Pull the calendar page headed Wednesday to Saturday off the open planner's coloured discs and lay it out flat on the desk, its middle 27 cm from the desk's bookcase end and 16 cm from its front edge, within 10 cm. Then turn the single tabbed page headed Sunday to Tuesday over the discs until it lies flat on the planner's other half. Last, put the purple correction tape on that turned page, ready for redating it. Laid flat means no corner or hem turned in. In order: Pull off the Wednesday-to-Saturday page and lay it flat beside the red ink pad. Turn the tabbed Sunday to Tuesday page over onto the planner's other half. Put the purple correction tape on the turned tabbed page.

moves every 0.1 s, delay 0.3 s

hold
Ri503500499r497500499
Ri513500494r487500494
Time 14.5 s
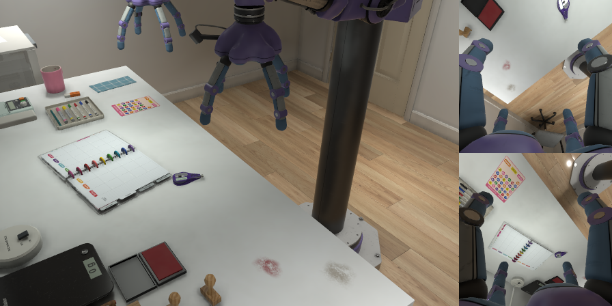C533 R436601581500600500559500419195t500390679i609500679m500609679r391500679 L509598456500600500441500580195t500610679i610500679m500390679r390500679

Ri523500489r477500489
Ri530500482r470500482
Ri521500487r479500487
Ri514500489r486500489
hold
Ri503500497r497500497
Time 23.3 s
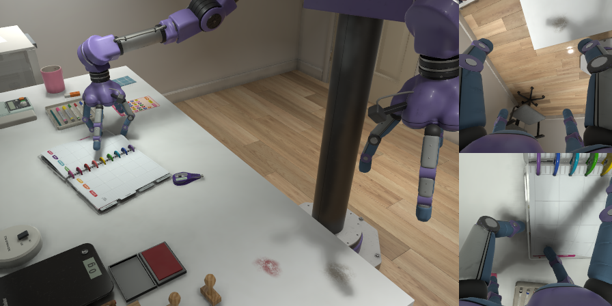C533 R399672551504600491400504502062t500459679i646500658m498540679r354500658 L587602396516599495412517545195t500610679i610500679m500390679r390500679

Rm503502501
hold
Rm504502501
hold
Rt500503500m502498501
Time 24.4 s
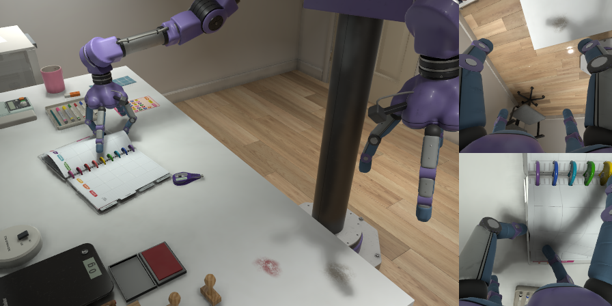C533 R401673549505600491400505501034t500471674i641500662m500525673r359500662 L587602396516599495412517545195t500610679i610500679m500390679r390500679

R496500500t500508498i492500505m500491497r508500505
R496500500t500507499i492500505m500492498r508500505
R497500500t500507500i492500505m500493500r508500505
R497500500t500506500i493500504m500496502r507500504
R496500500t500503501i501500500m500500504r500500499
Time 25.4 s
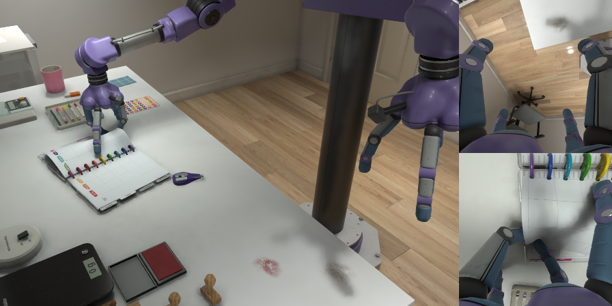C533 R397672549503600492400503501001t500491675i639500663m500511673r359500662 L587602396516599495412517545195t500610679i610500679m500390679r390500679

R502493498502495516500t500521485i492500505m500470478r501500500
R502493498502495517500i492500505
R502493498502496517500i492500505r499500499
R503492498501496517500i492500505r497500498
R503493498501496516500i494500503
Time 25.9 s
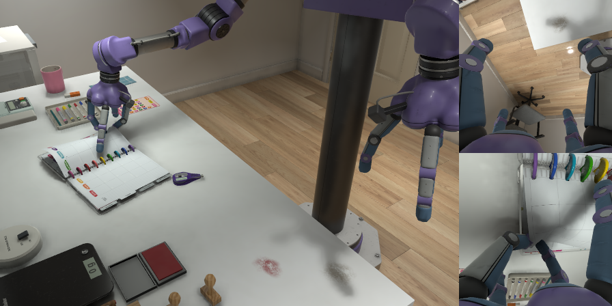C533 R397669548477597494403477493000t500496676i629500671m500514676r373500672 L587602396516599495412516545195t500610679i610500679m500390679r390500679

R502493498502495516500r496500497
R501493498502495517500i497500501
R502493498501495517500i497500501r497500498
R503494498501496516500i496500502
R501493499502496515500
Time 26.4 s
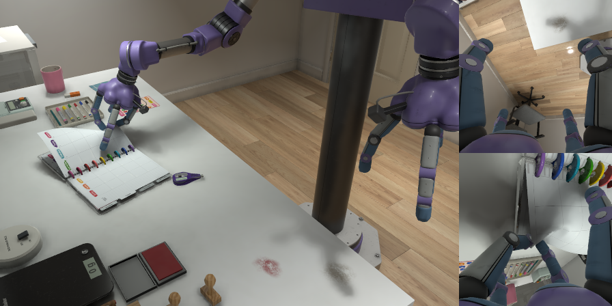C533 R397664547450586493415450485000t500496676i620500675m500513675r376500674 L587602396516599495412516545195t500610679i610500679m500390679r390500679

R498489499502496510500
R495483499503497505500
R493477500503497502500
R493474500503496501500
R493474500503495501500
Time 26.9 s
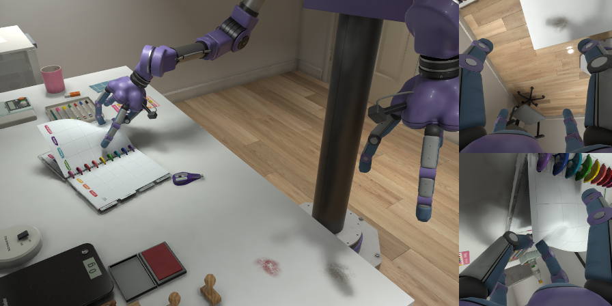C533 R397658546434574492428434477000t500495676i616500677m501513675r375500673 L587602396516599495412517545195t500610679i610500679m500390679r390500679

R494474499503495501500
R496474500502494501500
R497473501501493500500
R497474501500492500500
R498473500499491500500
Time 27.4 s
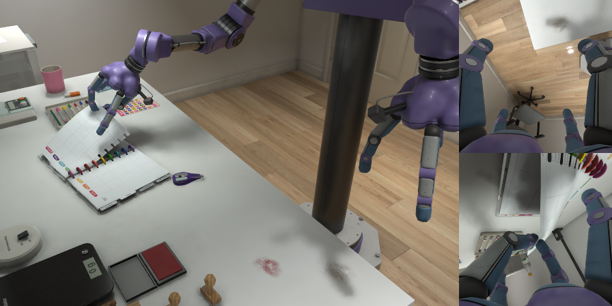C533 R393643546433573489433434467000t500495676i616500677m501513675r375500673 L587602396516599495412517545195t500610679i610500679m500390679r390500679

R499474500498490500500
R499474499497489500500
R499474498496488500500
R500474498495487500500
R501475498494486500500
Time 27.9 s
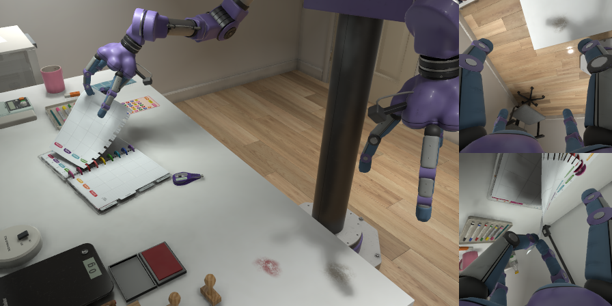C533 R393630545436573475440432458000t500495676i616500677m501513675r375500673 L587602396516599495412516545195t500610679i610500679m500390679r390500679

R501478498494487500500
R500486498496491500500
hold
hold
R500500500
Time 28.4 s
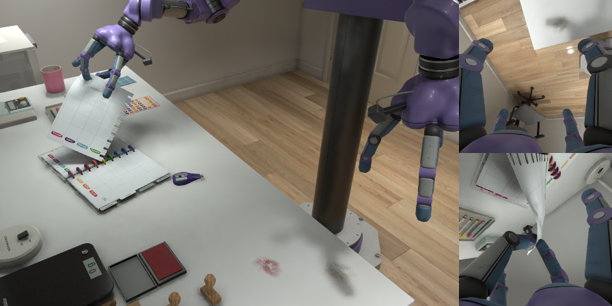C533 R393619544442570458449429452000t500495676i616500677m501513675r375500673 L587602396516599495412516545195t500610679i610500679m500390679r390500679

hold
hold
hold
hold
hold
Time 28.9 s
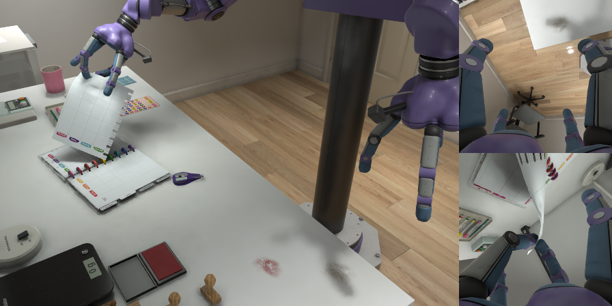C533 R393619544442570457449429452000t500495676i616500677m501512675r375500673 L587602396516599495412517545195t500610679i610500679m500390679r390500679

hold
hold
hold
R505492495500499500500
R512484488500497499500
R518477482499495499500
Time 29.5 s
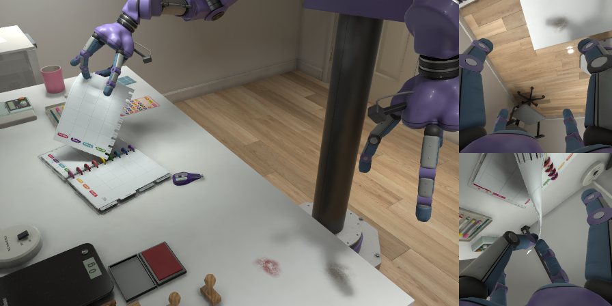C533 R393619544442570457449428452000t500495676i616500677m501512675r374500673 L587602396516599495412517545195t500610679i610500679m500390679r390500679

R522476478499494500500
R528475472499493500500
R534478467500491500500
R537485463499489499500
R538492462499488499500
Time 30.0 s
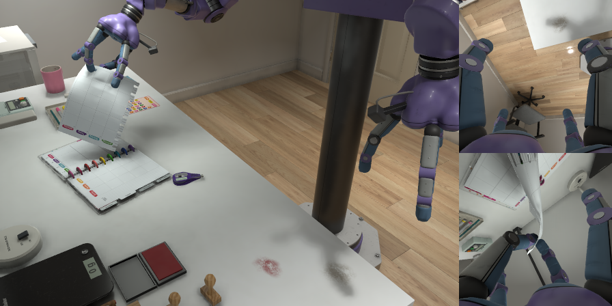C533 R403608534447569452453428449000t500495676i616500677m501512675r374500673 L587602396516599495412517545195t500610679i610500679m500390679r390500679

R538497462499488499500
R539499462499488500500
R539500462499488500500
R539500462498488499500
R538500461498488499500
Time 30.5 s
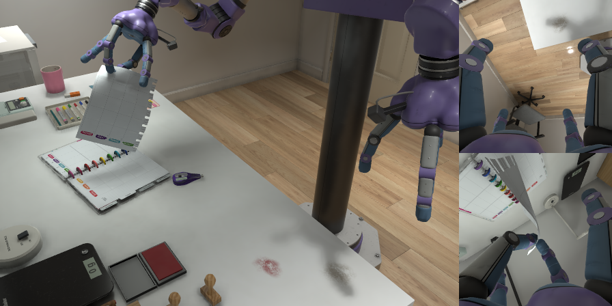C533 R424604514459569441464428441000t500495676i616500677m502512675r374500673 L587602396516599495412517545195t500610679i610500679m500390679r390500679

R539500462499488499500
R539500462499488499500
R539500462499488500500
R538501462499488500500
R539500461499487499500m498471479
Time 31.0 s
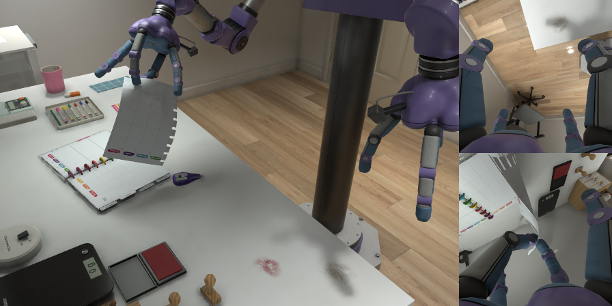C533 R445604494473568432476427436000t500495676i616500677m502512675r374500673 L587602396516599495412517545195t500610679i610500679m500390679r390500679

R539501461499488499500
R538501461498488499500
R539502462498488499500
R538502462499488500500
R539503462499489500500
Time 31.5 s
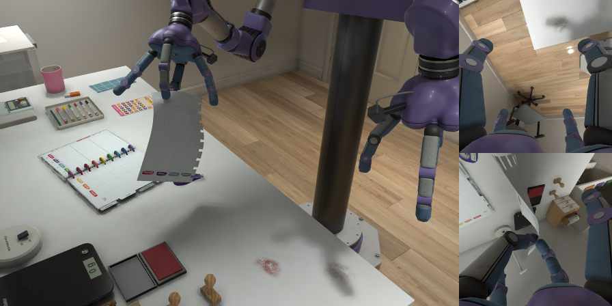C533 R466604474489567426490426434000t500495676i616500677m502512675r374500673 L587602396516599495412517545195t500610679i610500679m500390679r390500679

R539503461499489499500
R538505462499489499500
R538505462498489499500
R538505462498490499500
R537506464499490500500
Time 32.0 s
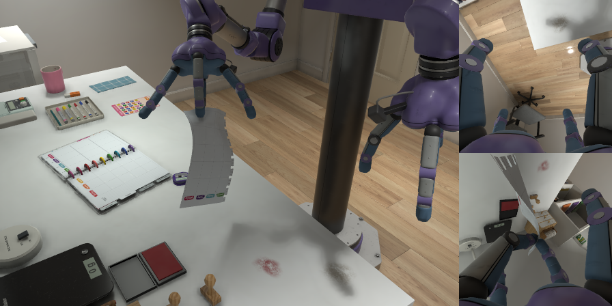C533 R487606453505566425503425434000t500495676i616500677m502512675r374500673 L587602396516599495412517545195t500610679i610500679m500390679r390500679

R533505467499491500500
R529505472499492500500
R523503478499494500500
R516502484499496500500
R508502491
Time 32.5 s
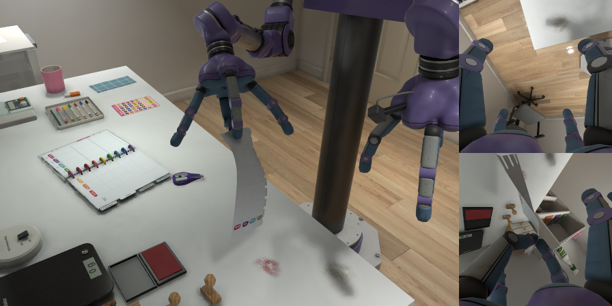C533 R506609436519564426514423437000t500495676i616500677m502512675r374500673 L587602396516599495412517545195t500610679i610500679m500390679r390500679

R502501497500499500500
hold
hold
hold
hold
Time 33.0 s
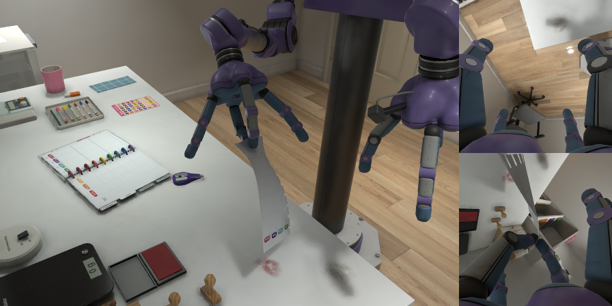C533 R510609431522564426517423438000t500495676i616500677m502511675r374500673 L587602396516599495412517545195t500610679i610500679m500390679r390500679

hold
hold
hold
hold
hold
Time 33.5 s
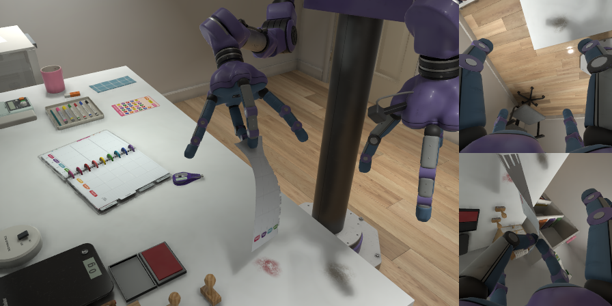C533 R510610431522564426517423438000t500495676i616500677m502511675r374500673 L587602396516599495412517545195t500610679i610500679m500390679r390500679

hold
R497510501
R492520501
R484529502
R476530503
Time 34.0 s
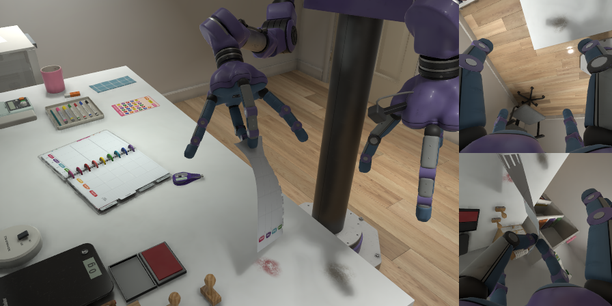C533 R510611431522564426517423438000t500495676i616500677m502511675r374500673 L587602396516599495412517545195t500610679i610500679m500390679r390500679

R468532505
R463530506
R462531506
R466534505
R480541503
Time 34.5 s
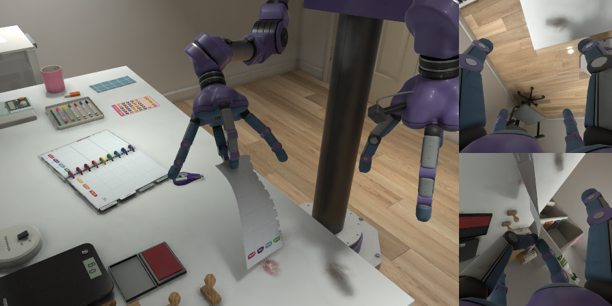C533 R496626433522564426517423438000t500495676i616500677m502511675r374500673 L587602396516599495412517545195t500610679i610500679m500390679r390500679

R494547502
R504549500
R508548499500500500500
R512544498
R513538498
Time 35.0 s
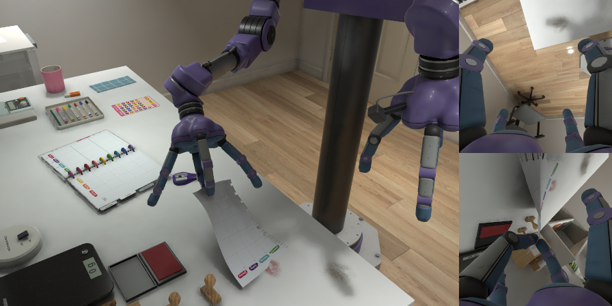C533 R487648434522564426517423438000t500495676i616500677m502511675r374500673 L587602396516599495412517545195t500610679i610500679m500390679r390500679

R511530498
R507521498
R504511499
hold
R500500500
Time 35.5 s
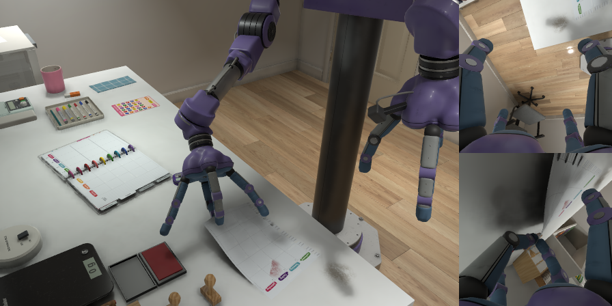C533 R493666433522564426517423438000t500495676i616500677m502511675r374500673 L587602396516599495412517545195t500610679i610500679m500390679r390500679

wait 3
Rt500520485r496500497
Rt500512490i508500496m498480486r495500496
Rt500496498i520500488m498497497r486500490
Rt500485503i521500487m498509504r486500490
Rt500484503i516500489m497512505r481500485
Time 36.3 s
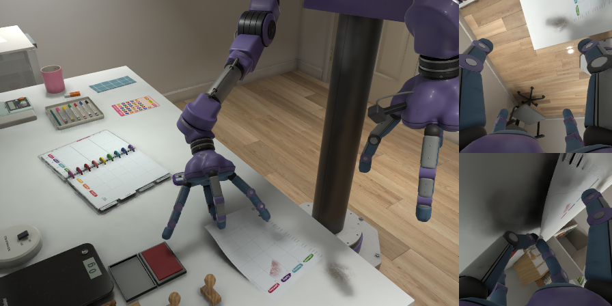C533 R493667434522564426517423438000t500494676i620500675m502511674r374500673 L587602396516599495412517545195t500610679i610500679m500390679r390500679

Rt500488503i513500490r489500491
Rt500496501i509500493
Ri506500495
R499500501t500501500
R496500505
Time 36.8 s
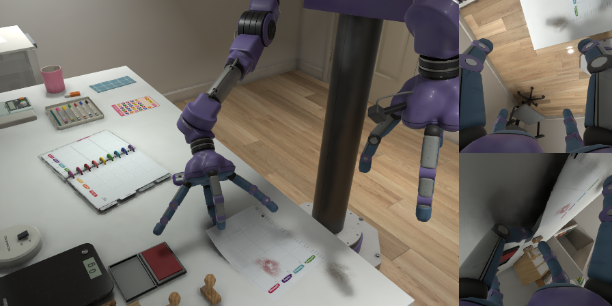C533 R493667433522564426517423438025t500477679i644500659m500522678r355500658 L587602396516599495412517545195t500610679i610500679m500390679r390500679

R492499511
R487498517
R483496522500501500500
R480487525503502501500
R480478526507503501500
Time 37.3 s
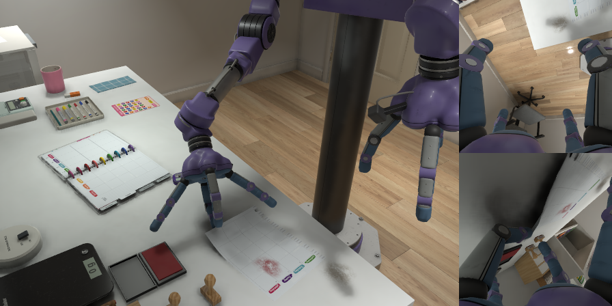C533 R490667438522564426517423438024t500478679i646500657m500522679r354500658 L587602396516599495412516545195t500610679i610500679m500390679r390500679

R483469522510505502500
R485466518512506502500
R488467514512506502500
R490471511510505502500
R492478508508504502500
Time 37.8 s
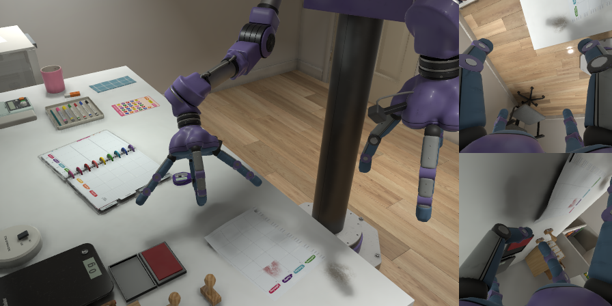C533 R480654451514575435513434426024t500478679i646500657m500522679r354500658 L587602396516599495412516545195t500610679i610500679m500390679r390500679

R494484506506503501500
R497491503
hold
hold
hold
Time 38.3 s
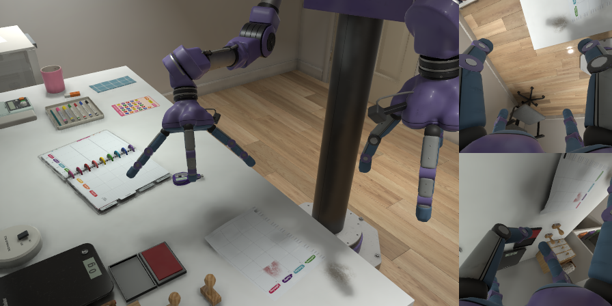C533 R476645454509581442510442419024t500478679i646500657m500522679r354500658 L587602396516599495412517545195t500610679i610500679m500390679r390500679

Rt500496502i498500502m500504502r502500501
Rt500475507i490500508m500525507r510500507
Rt500447508i477500516m500556508r522500515
Rt500434501i470500518m500574500r529500517
Rt500446494i474500513m500562492r525500513
Rt500464492m500536491
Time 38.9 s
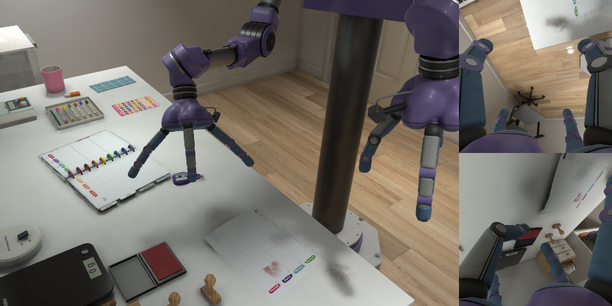C533 R476645454509581443510442419078t500450687i635500666m500548686r365500666 L587602396516599495412517545195t500610679i610500679m500390679r390500679

Rt500481495
Rt500491497
hold
Rt500505500i496500501m500497500r505500501
R497500500501500502500t500514500i487500500m500488500r513500500
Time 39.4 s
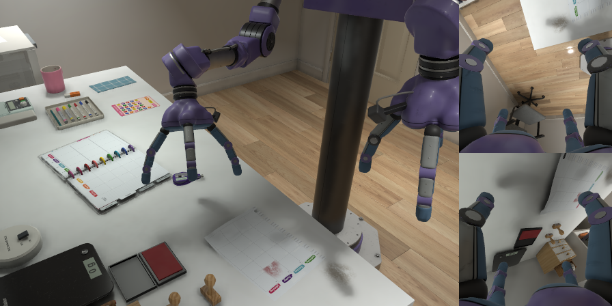C533 R476645454509581442510442419195t500389679i610500679m500609679r389500678 L587602396516599495412517545195t500610679i610500679m500390679r390500679

R492499500502500505500m500488500r513500500
R487499500503500508500t500509499i490500499m500489499r511500499
R484499500504499511500t500505500i489500500m500489500r512500500
R481499500505499513500t500505500i488500500m500489500r512500500
R478498501506500515500t500506500i488500500m500488500r513500500
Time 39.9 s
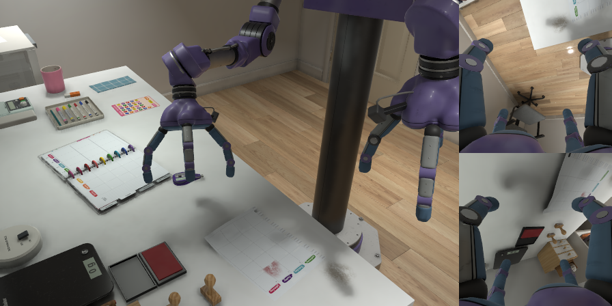C533 R472645454503584445515445418170t500404679i595500679m500594679r406500679 L587602396516599495412517545195t500610679i610500679m500390679r390500679

R476498501506500516500t500508500i488500500m500488500r512500500
R476498500505500516500t500508500i488500500m500488500r512500500
R475499500505500516500t500509500i488500500m500488500r512500500
R475499501506500516500t500509500i488500500m500488500r512500500
R476499501506500516500t500509500i488500500m500488500r511500500
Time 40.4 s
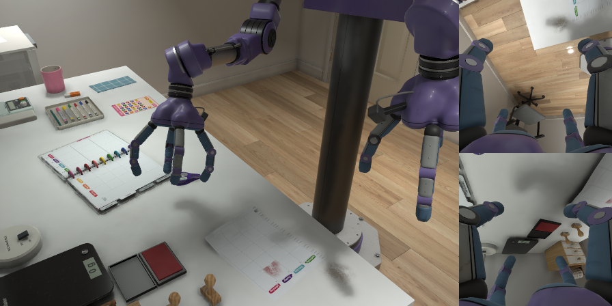C533 R461644455483586452528458414144t500414679i577500679m500578679r423500679 L587602396516599495412517545195t500610679i610500679m500390679r390500679

R476499501505500516500t500509500i495500500m500495500r505500500
R476499500505501516500t500510500i495500500m500495500r504500500
R476499500505501516500t500511500
R476500500506500516500t500501500i496500500m500496500r504500500
R475501502506500516500t500503499i491500499m500491499r509500499
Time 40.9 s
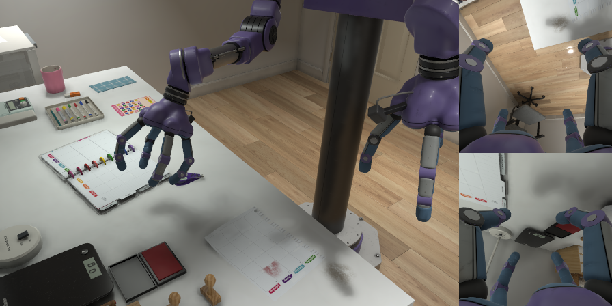C533 R447644455459582461538476411116t500429679i564500679m500564679r436500679 L587602396516599495412517545195t500610679i610500679m500390679r390500679

R474506504505500516500t500501500i499500500m500499500r501500500
R473515507504500514500t500507499i495500499m500495499r505500499
R476522510503500510500t500504500i504500500m500504500r496500500
R482524511502500506500
R489522510r496500501
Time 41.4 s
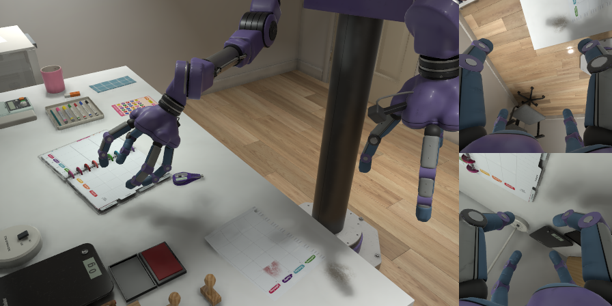C533 R433646457439572468542495409102t500436679i558500678m500558679r442500678 L587602396516599495412517545195t500610679i610500679m500390679r390500679

R493518508
R496510505
R498504502
hold
hold
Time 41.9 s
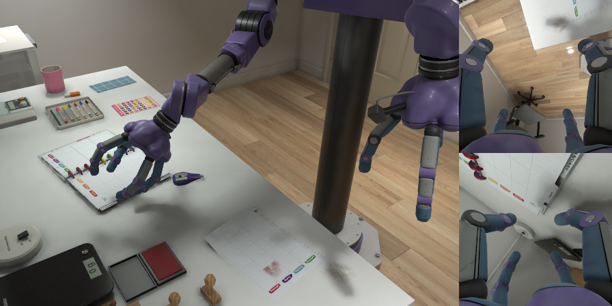C533 R427656461435569469542499409103t500439679i561500678m500561678r438500679 L587602396516599495412517545195t500610679i610500679m500390679r390500679

hold
R496500501499498501500t500490501i510500501m500510501r490500500
R493501501499497502500t500484501i517500501m500516501r484500500
R493506503t500486500i514500500m500514500
R497509502
R498510502
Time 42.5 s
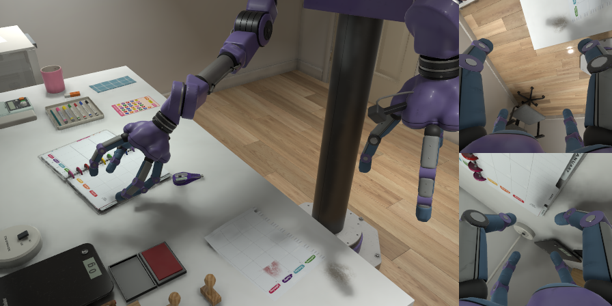C533 R426656462435568468544499410114t500433679i566500679m500567679r433500679 L587602396516599495412517545195t500610679i610500679m500390679r390500679

R498508502
R497506503
R498505503
R497503503
R497502503
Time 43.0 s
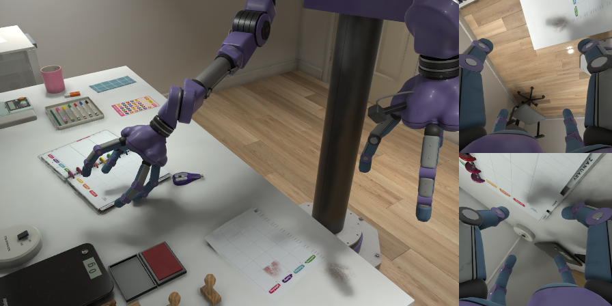C533 R424660463434568467544499410136t500422679i577500679m500577679r423500679 L587602396516599495412517545195t500610679i610500679m500390679r390500679

R496501504
R496501504
R495500505
R495500505
R496499504i500498500
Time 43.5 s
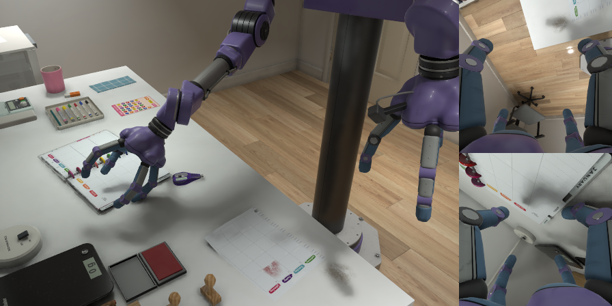C533 R422661464434568467544499410136t500422679i577500679m500577679r423500679 L587602396516599495412517545195t500610679i610500679m500390679r390500679

R498497502i500496500
R499494501i499496500
R500491501
R499488501
R498485502
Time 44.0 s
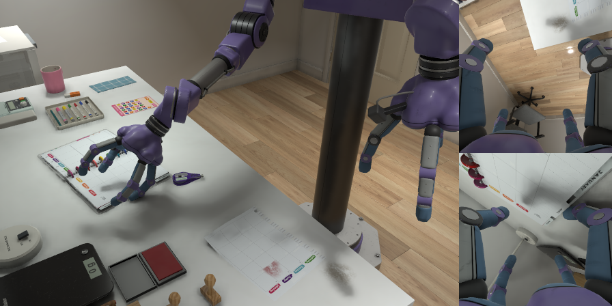C533 R421660466435568467544499410136t500422679i578501679m500577679r423500679 L587602396516599495412517545195t500610679i610500679m500390679r390500679

R497481502
R497478503i500501500
R495474505
R493472507
R490470509
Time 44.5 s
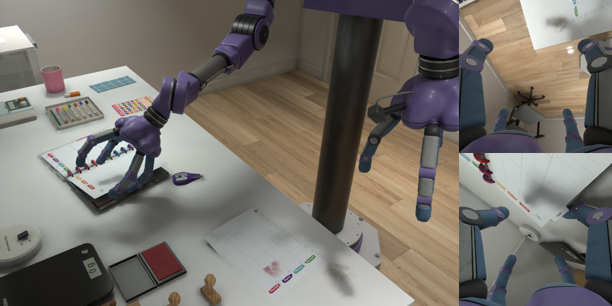C533 R420652467434568467544499410136t500422679i578499679m500577679r423500679 L587602396516599495412517545195t500610679i610500679m500390679r390500679

R487469512
R484467516
R480467520
R476469523
R474472526
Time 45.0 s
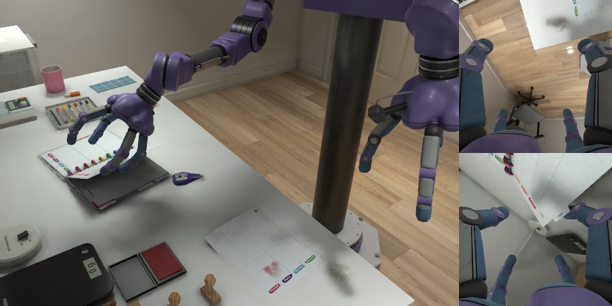C533 R415637471434568467545499410136t500422679i578500679m500577679r423500679 L587602396516599495412516545195t500610679i610500679m500390679r390500679

R472476528
R471480530
R469485531
R469490532
R468495532
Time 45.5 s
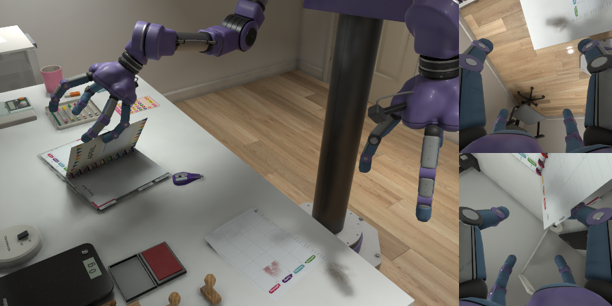C533 R402622484434568467545499410136t500422679i578500679m500578679r423500679 L587602396516599495412516545195t500610679i610500679m500390679r390500679

R468498532
R469502532
R473506529
R483505518
hold
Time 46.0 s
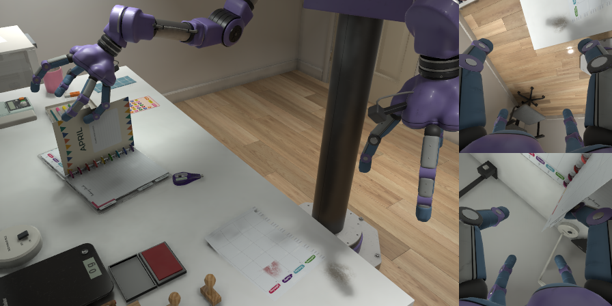C533 R386618501434568467544499410136t500422679i578500679m500578679r423500679 L587602396516599495412516545195t500610679i610500679m500390679r390500679

hold
hold
hold
hold
R510503497499503498500t500504500i495500500m500495500r505500500
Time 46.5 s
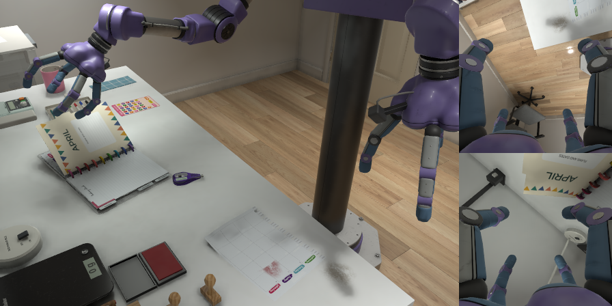C533 R380620507434568467544499410136t500422679i578500679m500578679r423500679 L587602396516599495412517545195t500610679i610500679m500390679r390500679

R520507495498506496500t500512500i488500500m500488500r512500500
R531510492497509494500t500512500i488500500m500488500r512500500
R537512490496511493500t500511500i488500500m500489500r511500500
R544514487495513491500t500503500i495500500m500495500r505500500
R548515486495514490500t500504500i496500500m500496500r504500500
